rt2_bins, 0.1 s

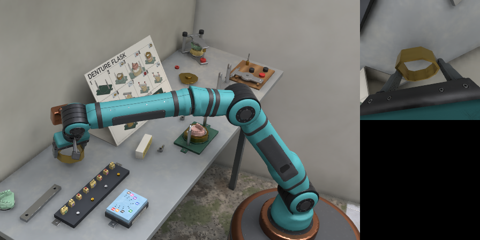R 599 759 62, 41 -9 -91, 21 98 0, 89. Camera -508 1388 1142, 55 -59 -59, -69 -72 8

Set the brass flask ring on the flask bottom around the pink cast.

0 122 112 132 128 128 146 73
